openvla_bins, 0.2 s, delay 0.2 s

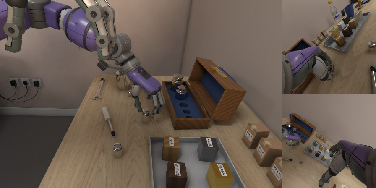R -102 -63 227, -3 86 50, 100 2 2, 96, tips 15 -12 123, 21 106 124, 4 106 125, -13 107 122. L 17 53 575, 2 88 48, -89 -21 41, 32, tips 15 -23 124, 24 -70 125, 6 -71 125, -10 -40 66. Camera 380, 3 -86 -50

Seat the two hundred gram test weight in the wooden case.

128 128 128 128 128 128 255 128 128 128 128 128 128 128 128 128 128 128 128 128 128 128 128 128 128 58 128 130 128 128 130 128 128 130 128 128 128 128
